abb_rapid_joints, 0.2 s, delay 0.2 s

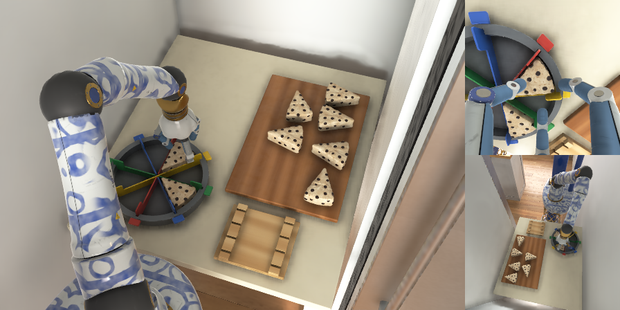R joints -36 45 -34 100 36 42 64, 550 101 73, 7 1 -100, 18 -98 0, 55, tips 0 -36 147, 31 18 146, -31 18 147. Torso joints 575. Base. Camera -169 -293 1167, 54 20 -82, 30 -95 -3
MoveAbsJ [-36.3,45.4,-33.6,99.5,35.8,41.8,64.4], vmax, fine, tool0;
g_MoveTo 55.4;
Set_thumb [0.0,-35.8,146.8];
Set_index [30.6,17.5,146.4];
Set_middle [-31.2,17.8,146.6];
Set_torso [574.6];
Set_base [0.0,0.0,0.0];

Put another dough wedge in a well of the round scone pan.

MoveAbsJ [-17.9,30.8,-20.9,117.5,36.6,17.3,25.1], vmax, fine, tool0;
g_MoveTo 55.2;
Set_index [30.7,17.7,146.3];
Set_middle [-31.1,17.4,146.5];
Set_base [-0.1,0.0,0.0];
